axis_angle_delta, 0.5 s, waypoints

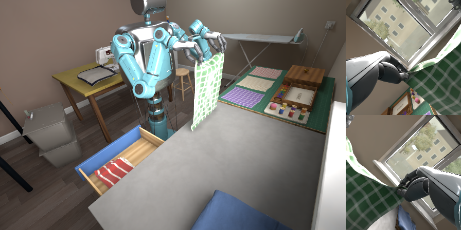R 504 -141 1195, 51 0 -86, 85 14 51, 0, tips 18 44 122, 24 59 124, 4 58 125. L 503 115 1189, 52 0 -86, -85 14 -51, 0, tips 17 -47 123, 22 -60 126, 5 -56 123. Base. Camera 918 -820 1461, -54 61 -58, 78 62 -7

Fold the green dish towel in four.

right position: 4.7 0.0 -2.9; rotation: -0.13 -0.99 0.00 0.6; thumb: 0.3 3.1 -1.9; index: -0.4 -2.2 -1.1; middle: 0.1 -1.3 -0.7
left position: 4.7 0.0 -2.9; rotation: -0.10 -0.83 -0.56 0.1; thumb: 0.4 -3.5 -2.3; index: -0.3 3.0 -1.5; middle: 0.0 0.9 -0.5
base: 0.0 0.0 0.0
